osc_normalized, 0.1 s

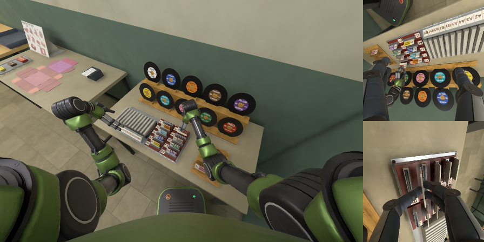R 542 -20 113, -33 28 -90, -79 43 43, 0, tips 0 -9 145, 12 7 147, -12 7 147. L 502 363 314, 16 -42 -89, 82 56 -12, 126, tips 0 75 145, 12 -74 147, -12 -74 147. Base. Camera 106 1 878, 56 -1 -83, -2 -100 0

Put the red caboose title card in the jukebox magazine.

[0.000, 0.000, 0.000, 0.000, 0.000, 0.000, 1.00, 0.000, 0.000, 0.000, 0.000, 0.000, 0.000, 0.000, 0.000, 0.000, -0.002, -0.001, 0.001, 0.000, 0.000, 0.000, -1.00, 0.000, 0.000, 0.000, 0.000, 0.000, 0.000, 0.000, 0.000, 0.000, 0.000, 0.000, 0.000]
